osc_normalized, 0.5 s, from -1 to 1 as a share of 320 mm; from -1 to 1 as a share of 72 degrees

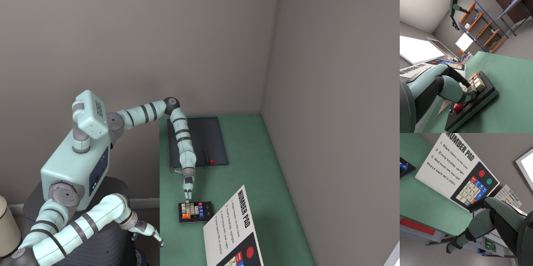R 420 -282 224, 0 0 -100, 100 0 0, 81, tips 13 -10 103, 18 89 104, 3 90 105. L 482 66 42, 14 -44 -89, -27 85 -46, 5, tips 12 -27 105, 13 -51 106, 6 -38 53. Camera 723 -985 1331, -14 76 -63, 98 21 3

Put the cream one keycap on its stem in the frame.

[0.000, 0.000, 0.000, 0.000, 0.000, 0.000, -1.00, 0.000, 0.000, 0.000, 0.000, 0.000, 0.000, 0.000, 0.000, 0.000, 0.001, 0.002, -0.010, 0.000, 0.000, 0.000, 1.00, 0.001, 0.005, 0.003, 0.000, -0.006, 0.003, 0.000, 0.000, 0.009]
